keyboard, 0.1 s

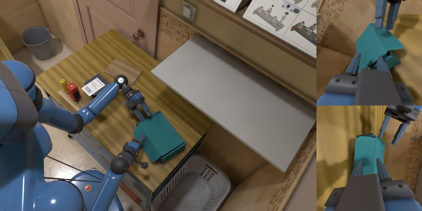R -10 1145 497, 39 53 75, 24 -85 47, 42. L 7 1127 628, 61 40 -69, -62 78 -9, 50. Base. Camera 1241, 6 85 53, 100 -7 0

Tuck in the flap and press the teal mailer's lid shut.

R> a1 r8 w1 i2 l1
